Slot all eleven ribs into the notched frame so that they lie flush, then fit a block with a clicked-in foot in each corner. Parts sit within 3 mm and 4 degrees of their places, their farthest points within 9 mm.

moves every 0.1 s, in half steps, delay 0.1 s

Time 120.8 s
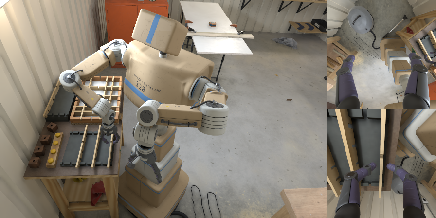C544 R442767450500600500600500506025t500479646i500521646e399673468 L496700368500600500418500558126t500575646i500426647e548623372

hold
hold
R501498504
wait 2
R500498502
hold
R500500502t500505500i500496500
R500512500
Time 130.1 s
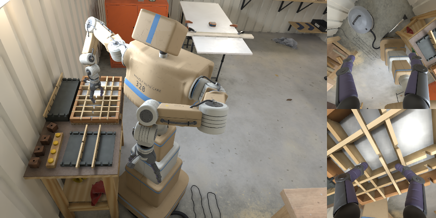C544 R404763539500600500555500583065t500459646i500541646e407651576 L496700368500600500418500558126t500575646i500426647e548623372

R506500503500584502500e503508504
R506500503500582502500
R506498503500578500500
R506498503500566500500
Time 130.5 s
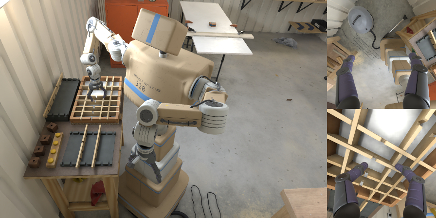C544 R405764540500600500590501544065t500459646i500541646e409652577 L496700368500600500418500558126t500575646i500426647e548623372

R504498502500552500500
R504498502500536500500
R504500501500522500500
R504504501
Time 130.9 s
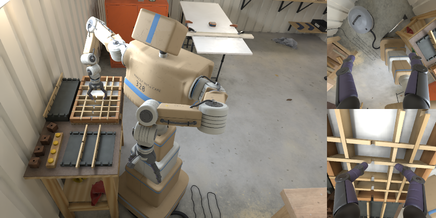C544 R405764540500600500600500509065t500459646i500541646e408652577 L496700368500600500418500558126t500575646i500426647e548623372

R502508500500502500500
R502510500
R502512500e482502486
R500516500e474502481
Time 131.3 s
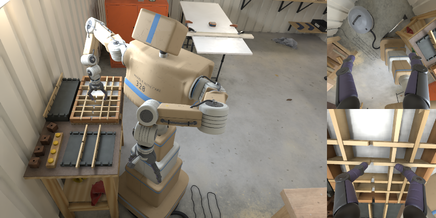C544 R405765540500600500600500508065t500459646i500541645e407652576 L496700368500600500418500558126t500575646i500426647e548623372

R500522500i500501502e474508481
Re482510486
Rt500500501i500501503
Ri500502503
hold
Rt500506501i500495503
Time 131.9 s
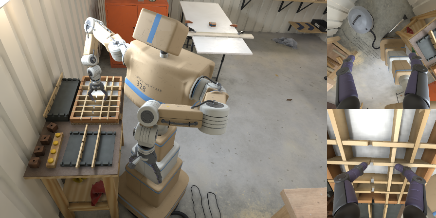C544 R406766540500600500600500508065t500458645i500540645e406651574 L496701367500600500418500558126t500575646i500426647e548623372

R498508500t500512501i500488502
R498496500
R500486500t500512500
R500476498500496502500t500513500i500488500
R494462483500480502500t500508498i500489497
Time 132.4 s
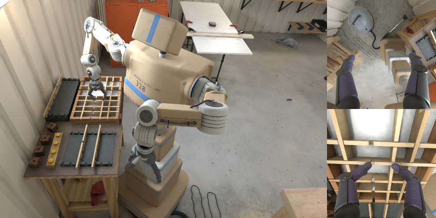C544 R405765540500600500600500508044t500469646i500531647e406650575 L495700368500600500418500558126t500575646i500426647e548623372

R487458464500460500500t500523491i500468487
R483474447500444500500t500505499i500494499
R482490437502436500500t500515495i500481493
R489498432502434500500t500491504i500512506
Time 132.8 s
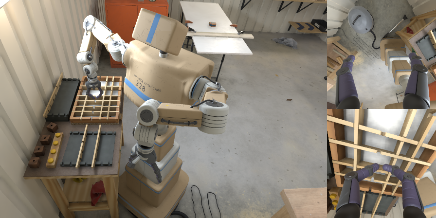C544 R401758531500600500592500539006t500487643i500510642e401651570 L496700368500600500418500558126t500575646i500426647e548623372

R495498429500430500500
R501498428500430500500t500489504
R503498428500432502500
R503498428500430502500
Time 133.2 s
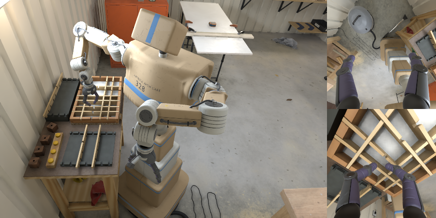C544 R400758518500600500566500575021t500480645i500518646e392655561 L496700368500600500418500558126t500575646i500426647e548623372

R503498430500432500500
R503498428500432500500
R503498428500432500500e468514419
R503498430500432500500e474510418
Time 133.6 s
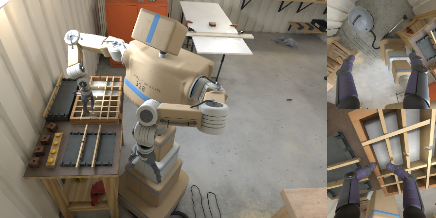C544 R400758500500600500514500599024t500479646i500520646e382662541 L496700368500600500418500558126t500575646i500426647e548623372

R503498428500430500500
R505498428500432500500
R503496428500432500500
R503498430500432500500
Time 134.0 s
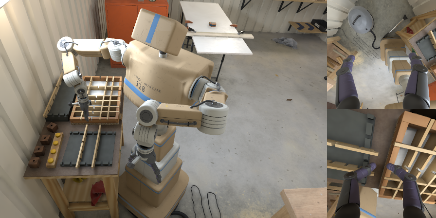C544 R400759485500600500463500593024t500479646i500520646e379664525 L496700368500600500418500558126t500575646i500426647e548623372

R503498428498430500500
R503498428498430500500
R503496430500430500500
R503496430500432502500
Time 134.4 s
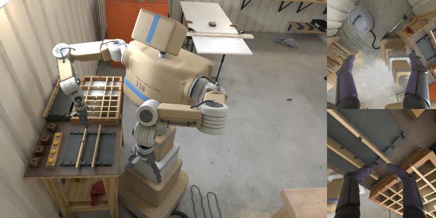C544 R400759471500600500426500567024t500479646i500520646e378665513 L496700368500600500418500558126t500575646i500426647e548623372

R503498428498430502500
R505498430498432500500e515494431
R504502434500434500500e517490434
R503520446500446500500
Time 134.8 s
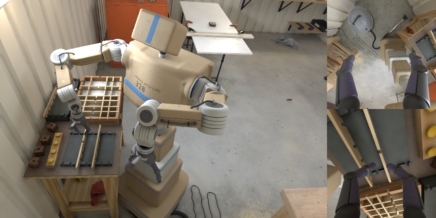C544 R400759456500600500403500523024t500479646i500520646e381665499 L496700368500600500418500558126t500575646i500426647e548623372

R503538464498464500500
R502536482498482502500
R501526496
hold
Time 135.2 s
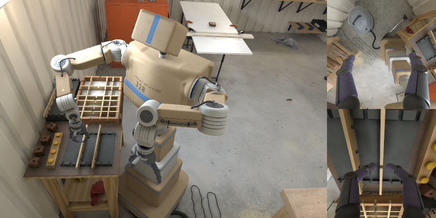C544 R400766447500600500400500494024t500479646i500520646e384668489 L496700368500600500418500558126t500575646i500426647e548623372

R502502502500500500500
hold
hold
hold
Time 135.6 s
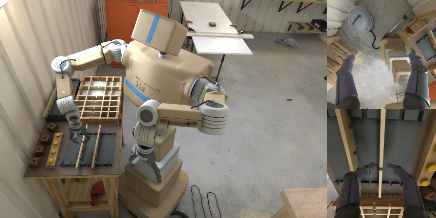C544 R400767447500600500400500493024t500479646i500520646e384668489 L496700368500600500418500558126t500575646i500426647e548623372

hold
R503510504t500505500i500495500
R503524504
R504526502t500505500
R502522502t500505500i500495500
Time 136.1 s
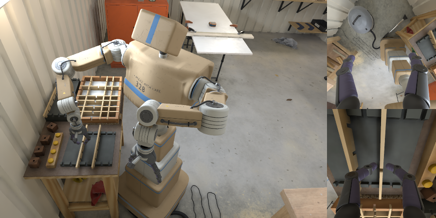C544 R400770447500600500400500494018t500483646i500517646e385670489 L496700368500600500418500558126t500575646i500426647e548623372

R502512502t500505500i500495500
Rt500505500i500495500
Rt500505500i500495500
Rt500501500i500498500
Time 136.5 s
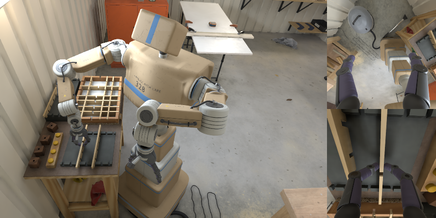C544 R400773447500600500400500494007t500488646i500512647e386672489 L496700368500600500418500558126t500575646i500426647e548623372

Rt500512494i500481491
R502494502t500523486i500465477
R502484502t500530479i500457466
R502468500t500529481i500458468
R502448500t500529481i500457468
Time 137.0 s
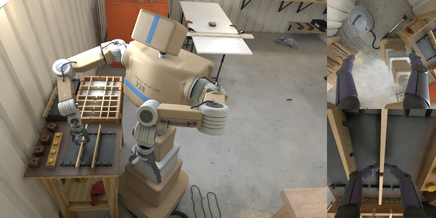C544 R400772447500600500400500494002t500491645i500510646e385670489 L496700368500600500418500558126t500575646i500426647e548623372

R503432504500504500500
R503432523500520500500
R502444545500538500500
R500468563500554500500
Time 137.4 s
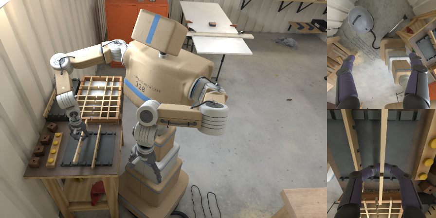C544 R400760449500600500400500500002t500492644i500510646e382665493 L496700368500600500418500558126t500575646i500426647e548623372

R499488572500564500500
R500498575500568500500
R500498575502568500500
R502498577502570500500
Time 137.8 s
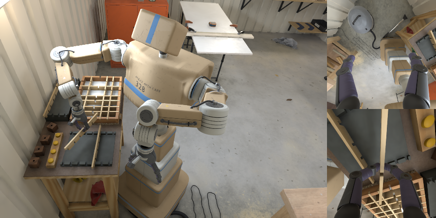C544 R400756463499600499410500543002t500492644i500510646e379664506 L496700368500600500418500558126t500575646i500426647e548623372

R500498575502568502500
R502498575502568500500
R502496577502570500500
R500496575500570500500
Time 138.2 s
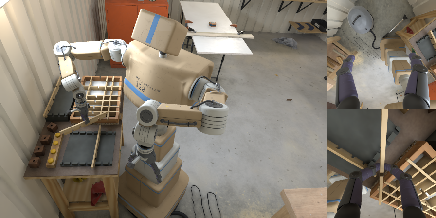C544 R400757481499600501447499585002t500492644i500510646e379664525 L496700368500600500418500558126t500575646i500426647e548623372

R500498575500568500500
R501498573502566500500
R502496575502568500500
R503496573502568500500
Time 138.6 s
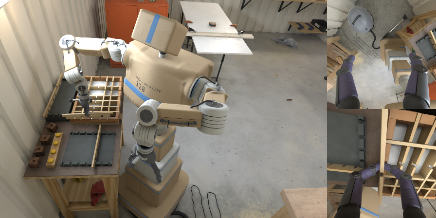C544 R400757496499600501490499599002t500492644i500510646e381662538 L496700368500600500418500558126t500575646i500426647e548623372

R502498575502568500500
R500498577502568500500
R500496575500568500500
R502496577500568500500
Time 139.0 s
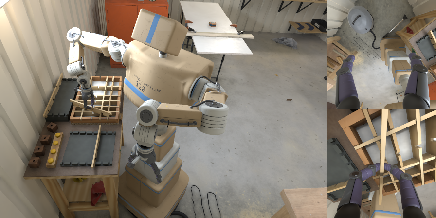C544 R400757511500600502539498592002t500492644i500510646e388658554 L496700368500600500418500558126t500575646i500426647e548623372

R502496575500566500500e550476565 Le496498501
R500496575500568500500e556480566
R501498573500566500500
R500498575500568498500
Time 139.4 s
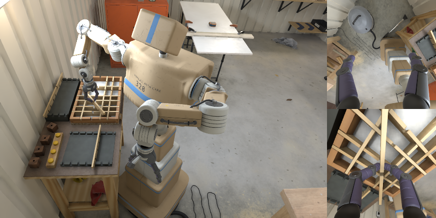C544 R399756528502600502579498561002t500492644i500510646e399652569 L496700368500600500418500558126t500575646i500426647e548623372

R500496575500568500500
R500496575500566500500e559484540
R502496575500568500500
R503496573500568500500t500528483i500457467
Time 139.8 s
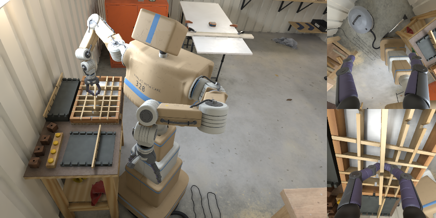C544 R399757546503600500600497508002t500492644i500510646e416647581 L496700368500600500418500558126t500575646i500426647e548623372

R502496575502568500500
R500496577500568500500e548494520
R500498575500566500500e544498518
R502498575500566500500e542502516
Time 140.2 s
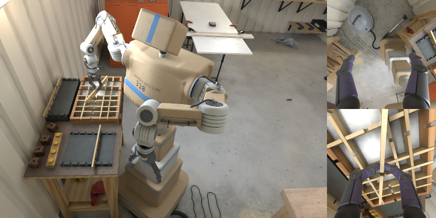C544 R399756562504600499591496458002t500491645i500510646e426645585 L496700368500600500418500558126t500575646i500426647e548623372

R502496575500568500500e541504513
R502496575500568500500
R501496573500566500500
R501496573500566500500
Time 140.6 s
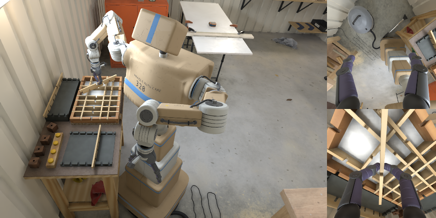C544 R399756578503600497559496419002t500491645i500510646e434645588 L496700368500600500418500558126t500575646i500426647e548623372

R503498571500564500500
R502500563500558500500
R502502551500546500500
R502506531500528500500
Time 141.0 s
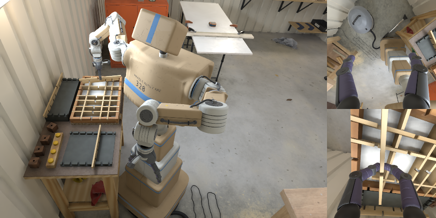C544 R399757591501600495522495403002t500491645i500510646e437647588 L496700368500600500418500558126t500575646i500426647e548623372

R502510516502514500500
R501506506
hold
R504498501500500502500
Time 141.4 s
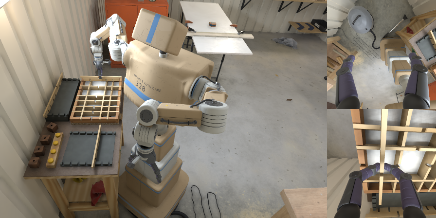C544 R399759595501600495508495400002t500491645i500510646e437650589 L496700368500600500418500558126t500575646i500426647e548623372

hold
hold
hold
hold
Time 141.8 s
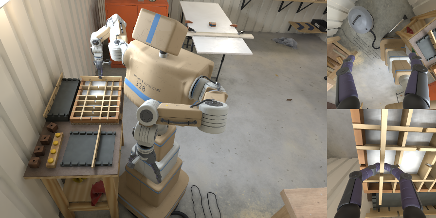C544 R399759595500600495508495400002t500491645i500510646e438650589 L496700368500600500418500558126t500575646i500426647e548623372

hold
R504496499
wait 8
R500498500
R500502500
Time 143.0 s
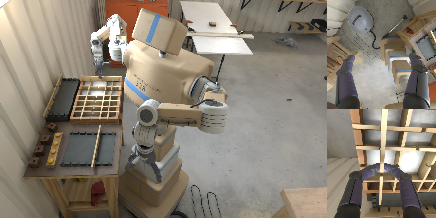C544 R399759595500600495508495400002t500491645i500510646e438650589 L496700368500600500418500558126t500575646i500426647e548623372

R500520500
R502536500
R502536498
R502528498
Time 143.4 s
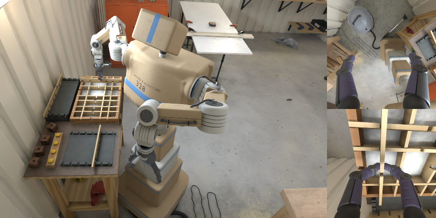C544 R399765595500600495508495400002t500491645i500510646e436655589 L496700368500600500418500558126t500575646i500426647e548623372

R502516498e498522500
hold
hold
R502498498500500500500
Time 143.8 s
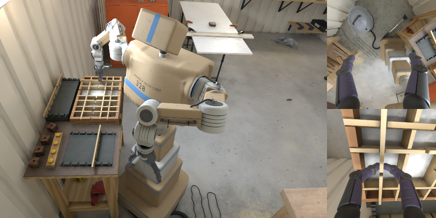C544 R399768595500600495508495400002t500491645i500509645e436657588 L496700368500600500418500558126t500575646i500426647e548623372

Rt500530480i500456464
R502508498t500532479i500455462
R502518498i500454462
R502522498
R502524498t500532478i500455464
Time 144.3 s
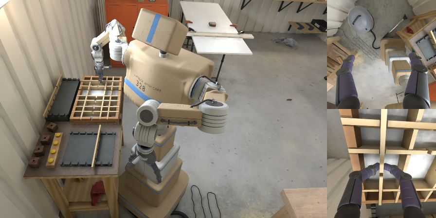C544 R399769595500600495508495400001t500491645i500509645e435659588 L496700368500600500418500558126t500575646i500426647e548623372

R502526498
R502524498
hold
hold
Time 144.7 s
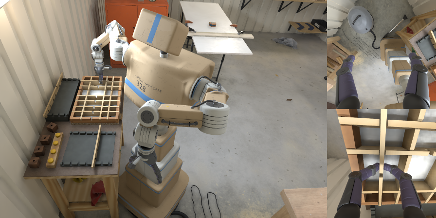C544 R399771595500600495508495400001t500491644i500509644e434660588 L496701367500600500418500558126t500575646i500426647e548623372

hold
R502508500t500526485i500464477
R502500500t500509496i500486494
R502498500t500499500i500501500
R502498500t500497500i500502500
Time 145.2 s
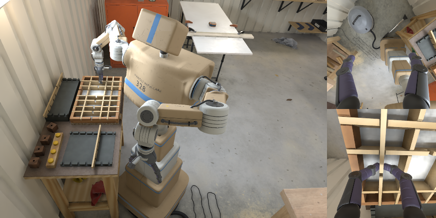C544 R399770595500600495508495400003t500490645i500509645e435660588 L496700368500600500418500558126t500575646i500426647e548623372

R502488498502500500500t500496500i500504500
R502476498504502501500t500482500i500518501
R502458500506510501500t500468500i500531501
R502452500508524501500t500471500i500530501
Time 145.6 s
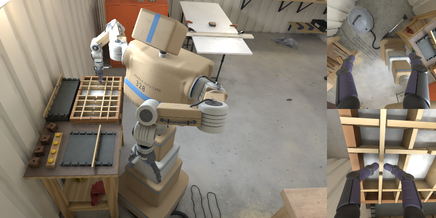C544 R398768594500600496507496400016t500483645i500515645e435658588 L495700368500600500418500558126t500575646i500426647e548623372

R498468500504550501500t500483500
R494488499500572500500
R492498499500582500500i500503500
R494500499500584500500
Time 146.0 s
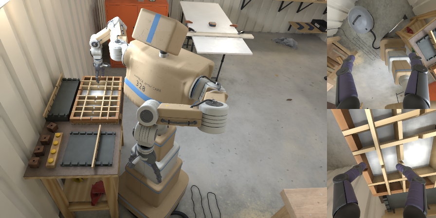C544 R398762594500600500474500404073t500455645i500544646e438655589 L496700368500600500418500558126t500575646i500426647e548623372

R494500499500584500500
R494500499500584500500e504534499
R494500499500582500500
R494500499500578500500
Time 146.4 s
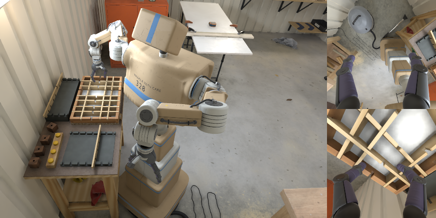C544 R396762594500600500423500437074t500454646i500545646e439661589 L496700368500600500418500558126t500575646i500426647e548623372

R496498499500568500500
R496498499500554500500
R500498500500536500500
R500498500500520500500
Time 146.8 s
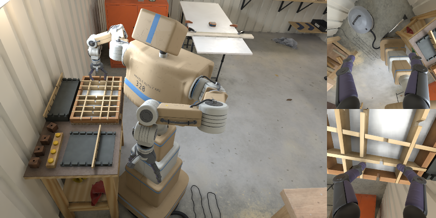C544 R394763594500600500402500482074t500454646i500545646e440665588 L496700368500600500418500558126t500575646i500426647e548623372

R502498500500510500500
R502498500
R502504500
R502512500
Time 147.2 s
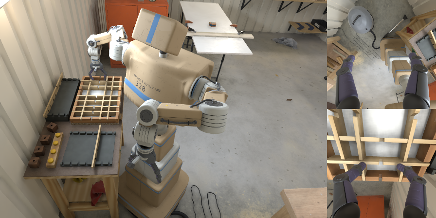C544 R394763594500600500400500492074t500454646i500545646e440666588 L496700368500600500418500558126t500575646i500426647e548623372

R502514500
R502514500
R504516501
R504520501t500500501
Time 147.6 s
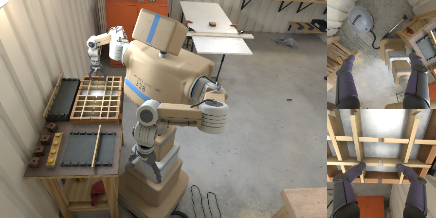C544 R394765594500600500400500492074t500454645i500545646e439668588 L496700368500600500418500558126t500575646i500426647e548623372

R504518501i500501502
hold
hold
R504506501t500507501i500493502
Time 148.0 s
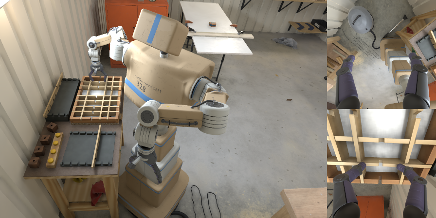C544 R394766594500600500400500492074t500454646i500545645e438668588 L496701367500600500418500558126t500575646i500426647e548623372

R504494501t500513500i500487501
R502486500t500512500
R500474500t500512500i500488500
R489452491499500504500t500512500i500488500e495466505
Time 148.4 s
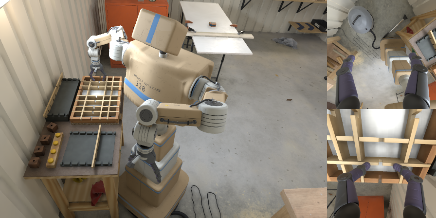C544 R393764594500600500400500492051t500466646i500534647e439667588 L495700368500600500418500558126t500575646i500426647e548623372

R475442475499500508500t500512500i500488500e493458505
R453456458498500512500t500506500i500488500e486480500
R431478443498500516500t500505500i500495500
R419492437498500518500t500501500i500499500
